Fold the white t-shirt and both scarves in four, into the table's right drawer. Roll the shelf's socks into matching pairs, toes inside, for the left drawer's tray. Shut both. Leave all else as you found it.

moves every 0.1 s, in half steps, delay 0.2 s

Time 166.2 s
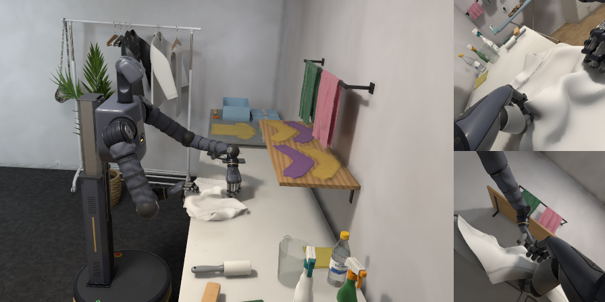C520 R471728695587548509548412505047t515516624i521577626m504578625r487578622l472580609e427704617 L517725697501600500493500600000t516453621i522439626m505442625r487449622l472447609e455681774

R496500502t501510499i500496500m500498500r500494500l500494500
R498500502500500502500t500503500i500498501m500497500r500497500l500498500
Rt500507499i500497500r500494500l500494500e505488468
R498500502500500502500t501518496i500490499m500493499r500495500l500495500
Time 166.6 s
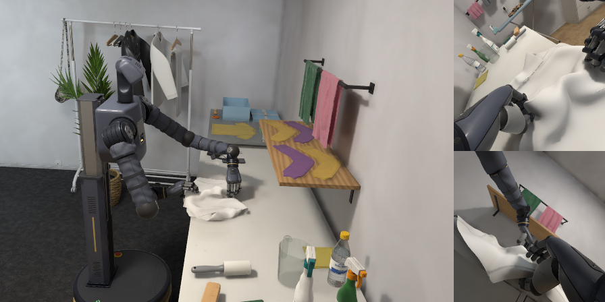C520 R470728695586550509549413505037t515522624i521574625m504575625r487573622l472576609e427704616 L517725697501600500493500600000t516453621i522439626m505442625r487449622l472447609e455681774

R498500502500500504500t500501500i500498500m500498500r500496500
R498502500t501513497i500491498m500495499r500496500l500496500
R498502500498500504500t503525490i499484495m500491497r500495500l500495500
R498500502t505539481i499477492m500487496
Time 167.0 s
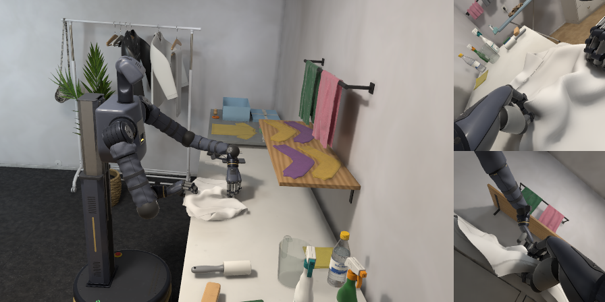C520 R470727694585552509551414505025t516530623i521568625m504570625r487569622l472571609e428704616 L517725697501600500493500600000t516453621i522439626m505442625r487449622l472447609e455681774

R498500502500500502500t504531483i499481493m500488496r500496500l500496500
R498500502500500502500t503525486i500483494m500492498r500496500l500496500
R500502502500500502500t503521489i500484495m500494499r500496500l500496500
Rt502516493i501487497r500496500l500496500
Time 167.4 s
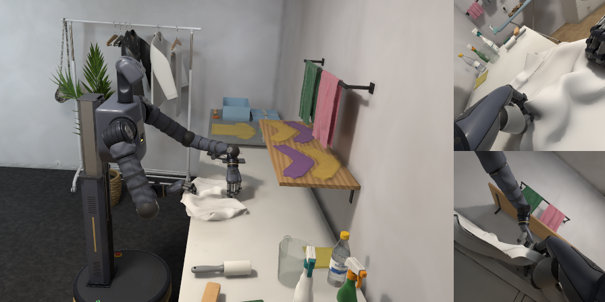C520 R469727694584553509553415506003t516544620i520561623m504562623r487564622l472565609e428704615 L517725697501600500493500600000t516453621i522439626m505442625r487449622l472447609e455681774

Rt501510497i500490498m501496500r500495499l500496500
Rt500507498i500492498m501497500
Rt499503499i500494498m500498500r500498499l500499500
R498502502t498492503i500502501m500500501r501501500l500503500
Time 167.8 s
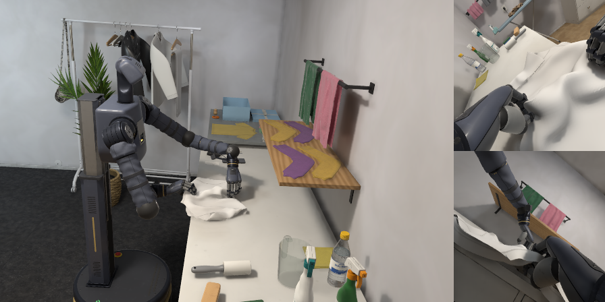C520 R469727694584554509553416506004t517542621i521560625m504561624r487559622l472560609e428704615 L517725697501600500493500600000t516453621i522439626m505442625r487449622l472447609e455681774

Rt498497502i500499500m500501501r501498500l500499500
R498504502t499505499i500496499m500499500
Rt501513496i500492498m500497499r500497500
Rt501514495i500492498l500498500
Rt502520491i499489496m500495498
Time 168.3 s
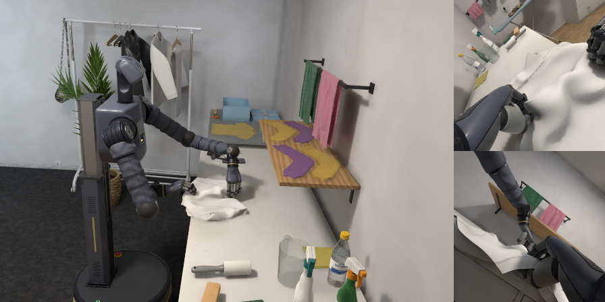C520 R469727694584554509553416506006t516539623i521560625m504561625r488558622l472560609e428704615 L517725697501600500493500600000t516453621i522439626m505442625r487449622l472447609e455681774

Rt503525488i499486494m500493497r500498499
Rt505534481i499481492m500491496r500497499l500499500
Rt505536479i499479491m501490496
R498504502t506537477i498478490m501490495
Rt505538476i497477489m501489495r500496500l500499500
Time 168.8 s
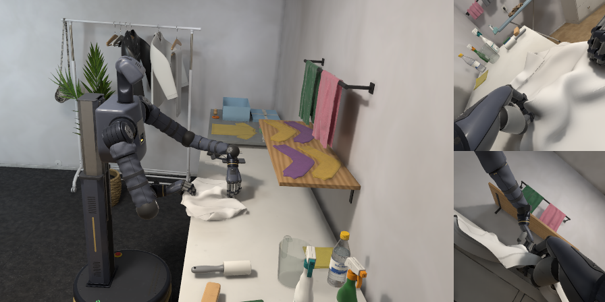C520 R469727694584554509553416506002t516542623i522559625m504559624r487558622l472558609e428704615 L517725697501600500493500600000t516453621i522439626m505442625r487449622l472447609e455681774

Rm500488495
Rl500498500
Rt506538476i500475489
hold
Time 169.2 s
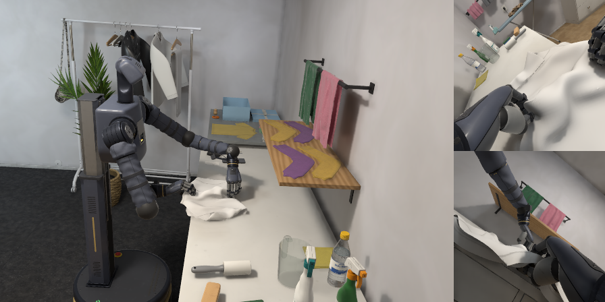C520 R469727694584554509553416506002t515542623i519559625m504558625r487557623l472557609e427704615 L517725697501600500493500600000t516453621i522439626m505442625r487449622l472447609e455681774

hold
Rt507539475m501488494r501496499
R500496502500500502500l500499500 L504502502
R500478502499500506500i500475488 L514494503
R502464502499500508500r501491496 L524486502
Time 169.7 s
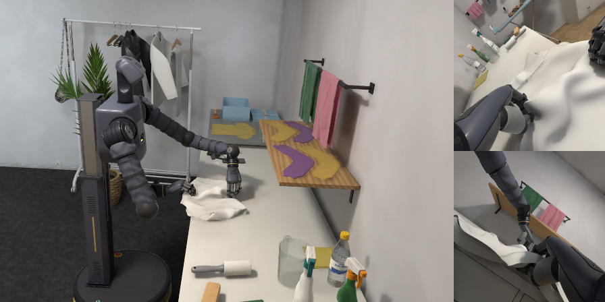C520 R469726694584554509554416506002t515542623i520559625m505558625r487557623l472556610e427704615 L517725697501600500493500600000t516453621i522439626m505442625r487449622l472447609e456681774

R502458500499500508500e512480459 L530482503
R502456500499500508500e514480459 L530482505
R500454502499500508500e510482461 L530482505
R500460502499500508500e506482462 L524486504
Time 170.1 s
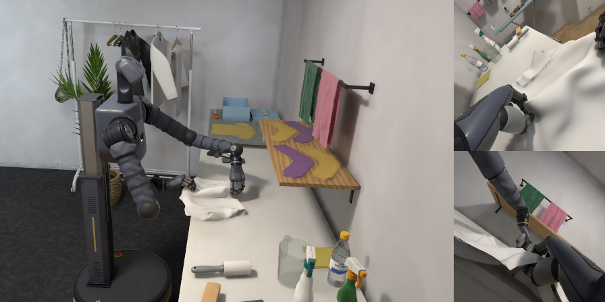C520 R469718694580559509559419506001t515542623i520559625m505557624r487554622l472555610e430702613 L523721697501600500493500600000t516453621i522439626m505442625r487449622l472447609e459677771

R500480502 L514492503
R500496502
hold
hold
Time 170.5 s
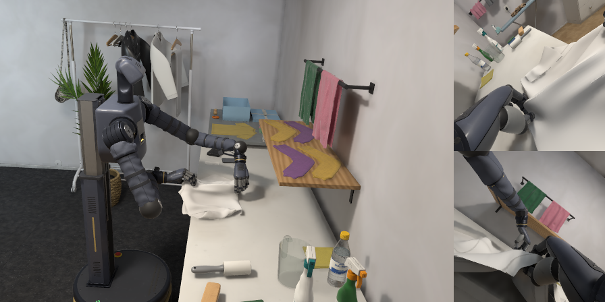C520 R469712693578562509562422506001t515542623i520559625m505557624r487554622l472555610e431701613 L526719697501600500493500600000t516453621i522439626m505442625r487449622l472447609e461675769

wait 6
R502500502 L501500506498498500500
R512486501498496504500 L510486521498492500500
R522470502497492506500 L521470536500484502500
R528462503497488508500 L526460545500480502500
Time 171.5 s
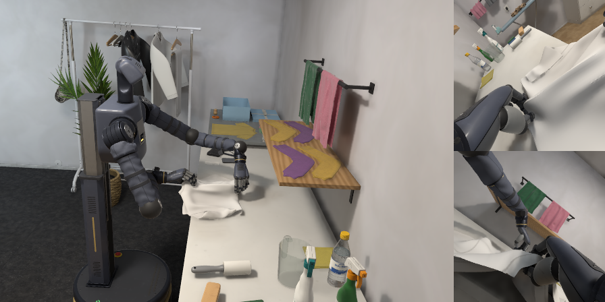C520 R469711693578562509562422507001t515542623i520559625m505557624r487554622l472555610e432701612 L527719698501600500491500600000t516453621i522439626m505442625r487449622l472447609e461675770

R528460501497488508500 L524460545500478500500
R528458501499488506500e526454438 L522462544500478500500
R528460503499488506500 L520460544500478500500
R530460505497488508500 L518460546500480500500
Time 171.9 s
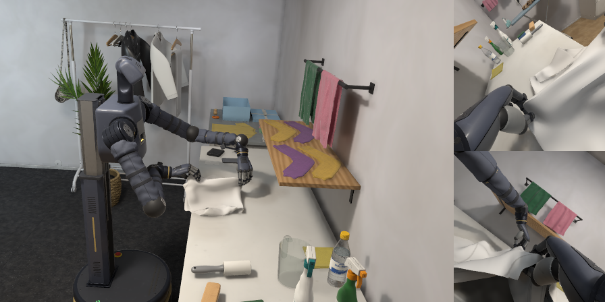C520 R475703693573567514565425513001t515542623i520559625m505557624r487554622l472555610e439695608 L532710706500600500476500597000t516453621i522439626m505442625r487449622l472447609e461672776

R530458503497488508500 L516460546500480500500
R528458503499488506500 L512460545500480500500
R528460503499488506500e516442435 L510460545500478500500
R530458505497488506500 L508460545500478500500
